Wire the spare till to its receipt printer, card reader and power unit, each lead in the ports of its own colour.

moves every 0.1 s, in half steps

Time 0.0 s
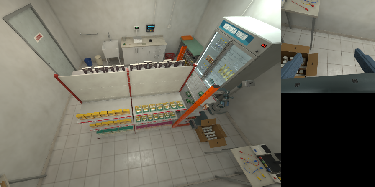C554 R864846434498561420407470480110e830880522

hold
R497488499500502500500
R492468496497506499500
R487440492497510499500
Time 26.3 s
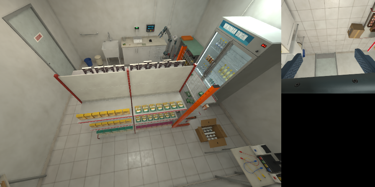C554 R621784909441580490517500401110e705810923

B582499492
B583499491
B583499491
B583500494
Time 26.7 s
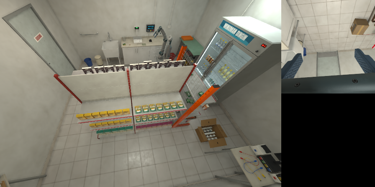C554 R588784910440580491514500401110e672810923

B583499493
B583499492
B583499491
B583499493
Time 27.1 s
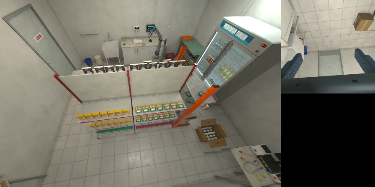C554 R555784912440580493512500401110e639810923

B582499492
B581499493
B580500494
B579500494
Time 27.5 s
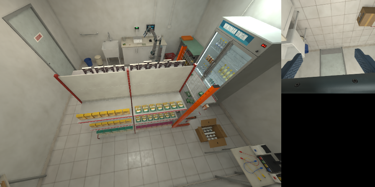C554 R522784915440580494510500401110e607810924

B577500492
B575499491
B574499492
B572499493
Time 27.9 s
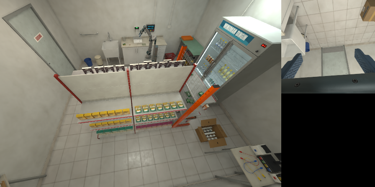C554 R492784918440580495508500400110e576810925

B570500494
B568500494
B566500494
B564499493
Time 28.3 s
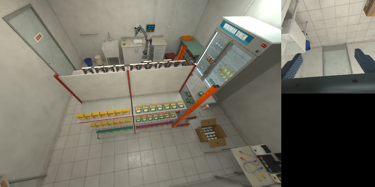C554 R464784922440580496506500400110e549810927

B561499493
B558500494
B555500496
B553500496
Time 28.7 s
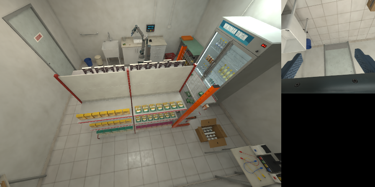C554 R441784925440580497505500400110e525810929

B550500494
B546500495
B543500495
B540500496
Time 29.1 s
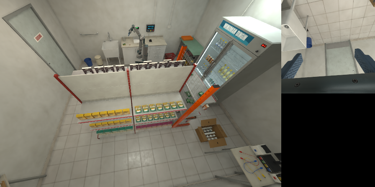C554 R422784928440580498503500400110e507810931

B537500496
B533500496
B529500497
B526500497
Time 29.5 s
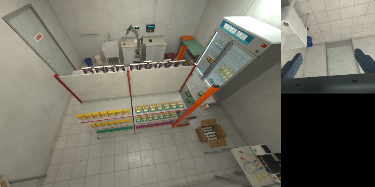C554 R408784931440580499502500400110e493810933

B522500498
B518500498
B514500499
B511500499
